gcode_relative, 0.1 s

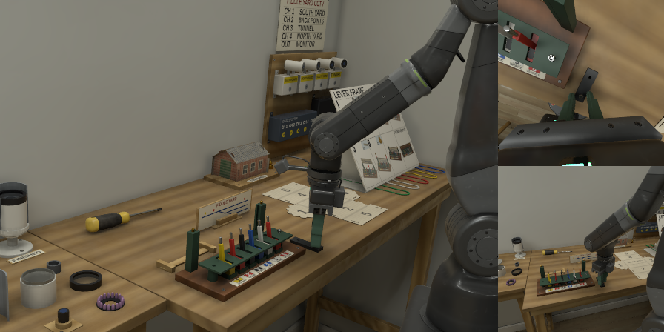R 371 0 26, 1 0 -100, 29 -96 1, 22. Base. Camera 104 1080 486, 36 -89 -28, -92 -39 8

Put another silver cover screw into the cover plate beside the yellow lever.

G91 G1 X0.3 Y0.1 Z-0.5 A0.0 B0.0 C0.0 S0.0
